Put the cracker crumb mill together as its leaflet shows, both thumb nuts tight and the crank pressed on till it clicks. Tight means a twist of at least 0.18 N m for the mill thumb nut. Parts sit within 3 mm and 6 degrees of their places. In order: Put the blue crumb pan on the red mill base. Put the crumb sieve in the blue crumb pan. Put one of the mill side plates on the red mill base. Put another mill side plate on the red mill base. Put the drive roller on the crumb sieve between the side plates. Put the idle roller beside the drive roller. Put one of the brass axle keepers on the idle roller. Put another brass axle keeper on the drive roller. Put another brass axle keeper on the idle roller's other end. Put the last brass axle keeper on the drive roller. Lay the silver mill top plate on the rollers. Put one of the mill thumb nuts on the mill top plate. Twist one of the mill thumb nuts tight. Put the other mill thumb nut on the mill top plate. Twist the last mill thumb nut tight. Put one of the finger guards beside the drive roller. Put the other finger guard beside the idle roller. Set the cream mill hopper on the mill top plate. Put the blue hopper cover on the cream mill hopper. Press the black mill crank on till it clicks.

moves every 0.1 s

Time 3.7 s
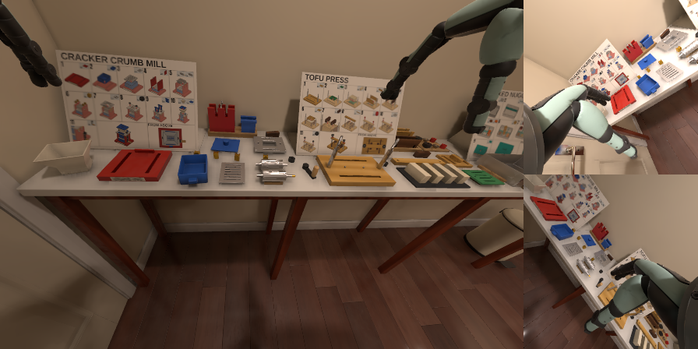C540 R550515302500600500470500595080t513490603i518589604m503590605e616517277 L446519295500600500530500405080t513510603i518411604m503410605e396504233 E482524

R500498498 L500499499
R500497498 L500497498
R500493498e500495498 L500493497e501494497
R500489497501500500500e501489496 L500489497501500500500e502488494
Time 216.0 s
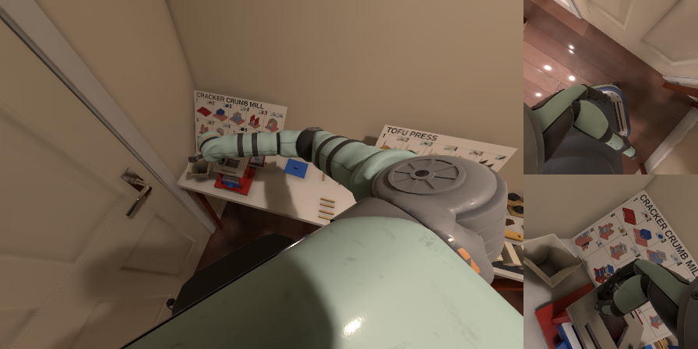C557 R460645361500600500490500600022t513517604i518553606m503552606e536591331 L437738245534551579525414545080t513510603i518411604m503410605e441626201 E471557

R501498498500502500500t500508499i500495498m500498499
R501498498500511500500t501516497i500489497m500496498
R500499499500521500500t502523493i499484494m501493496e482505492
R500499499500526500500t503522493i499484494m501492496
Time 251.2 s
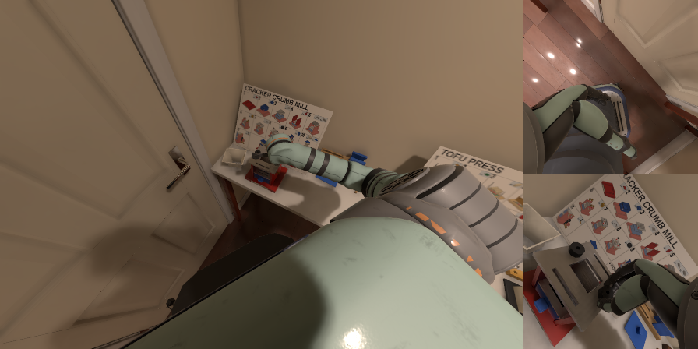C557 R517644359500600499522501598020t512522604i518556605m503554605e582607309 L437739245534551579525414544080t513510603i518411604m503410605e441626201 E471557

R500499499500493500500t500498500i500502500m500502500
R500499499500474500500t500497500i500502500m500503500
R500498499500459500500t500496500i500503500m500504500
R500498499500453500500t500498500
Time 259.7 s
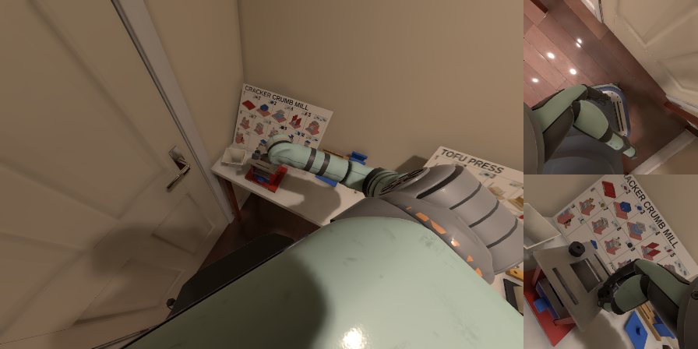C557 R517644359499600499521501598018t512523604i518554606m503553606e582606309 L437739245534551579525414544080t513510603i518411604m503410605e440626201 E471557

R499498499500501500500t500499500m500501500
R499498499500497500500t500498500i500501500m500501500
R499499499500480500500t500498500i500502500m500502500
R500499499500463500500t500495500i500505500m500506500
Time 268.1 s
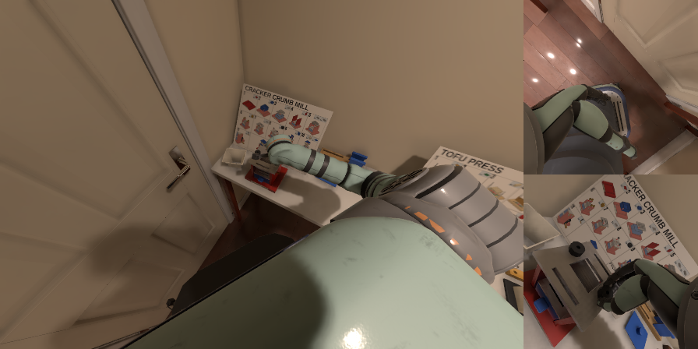C557 R517644359500600499521501598017t513523604i518554605m503552605e581608307 L437739245534551579525414544080t513510603i518411604m503410605e441626202 E471557

Rt502507498i499495498m500498499
Rt499500500i500499500m501500500
Rt500499500i500501500m500501500
R499499499500501500500t500498500i500501500m500501500
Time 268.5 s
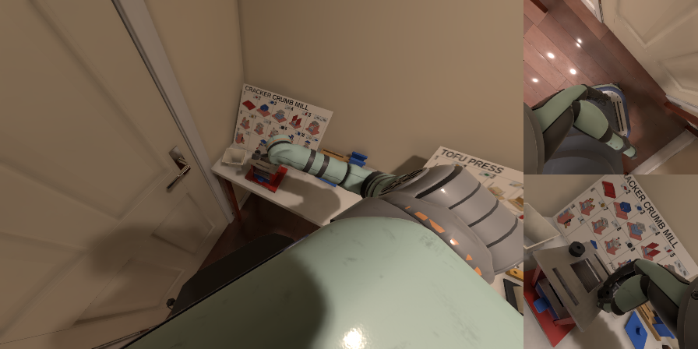C557 R517644359500600500521500598020t512522604i518556605m503554606e581608307 L437739245534551579525414544080t513510603i518411604m503410605e441626202 E471557

R499499499500490500500t501498500i500502500m500502500
R499499499500470500500t501497500i500503500m500503500
R500498499500457500500i500504500m500504500
R501498499499453500500i500503500m500503499
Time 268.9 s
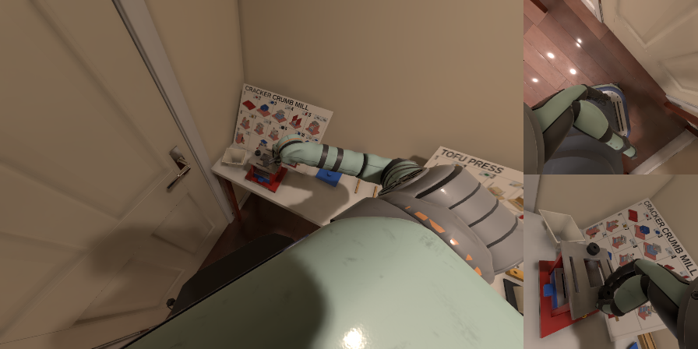C557 R517645359501600500483500599025t513519604i518558605m503557606e591598311 L437739245534551579525414544080t513510603i518411604m503410605e441626202 E471557

R500498498499453501500m500504500
R500498498499453501500
R500498499499452501500
R500498499499452501500
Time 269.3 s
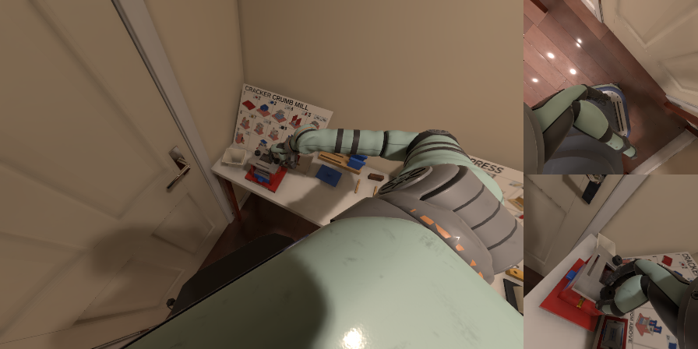C557 R517645358502600499416502554029t513519604i518560605m503560606e600580318 L437739245534551579525414544080t513510603i518411604m503410605e440626202 E471557

R501498501499454501500
R501498502500456501500i499500500
R500497501500455501500
R499497500499453501500
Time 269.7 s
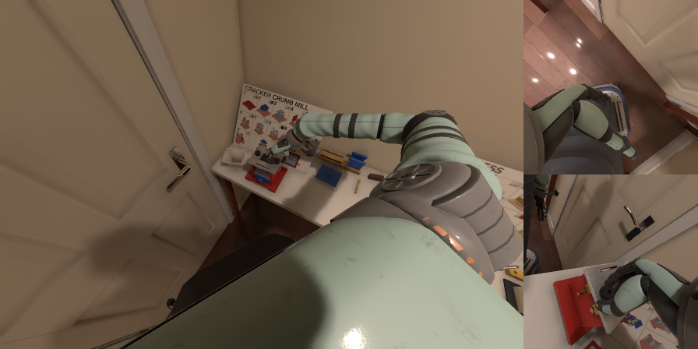C557 R518645358502600501401502489029t513519604i518560605m503561606e596572325 L437739245534551579525414544080t513510603i518411604m503410605e441626201 E471557

R499497499499453501500
R499498499499453500500
R499498499499452500500t500505500i500495500m500494500
R498498499499452500500
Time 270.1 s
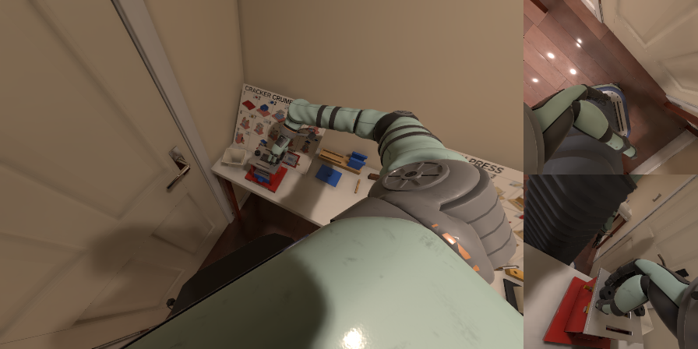C557 R518645358500600501427500432027t513519604i517559605m503560606e584577331 L437739245534551579525414545080t513510603i518411604m503410605e440626201 E471557

R499498499500462499500i500494500m500494500
R499497499500481499500t500504500i500494500m500494500
Rt500499500i500498500m501499499
Rt499506499i500496499m501498499
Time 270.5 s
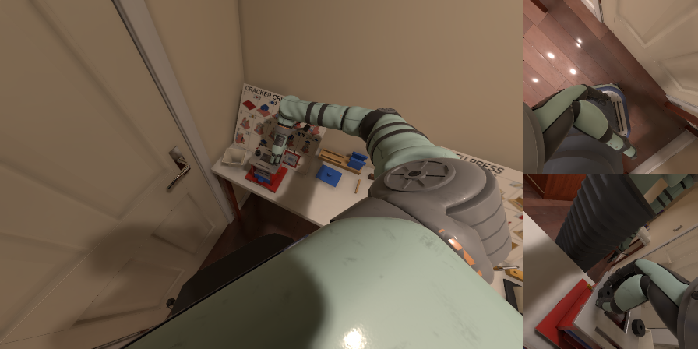C557 R518644358500600500454500411020t514522605i517554606m503554606e576578334 L437739245534551579525414545080t513510603i518411604m503410605e441626201 E471557

Rt499512496i500493497m501497498
Rt500517495i500490497m500495498
R499498499500510500500i500491497
R499498498500532500500t500516495i499490497m500493498
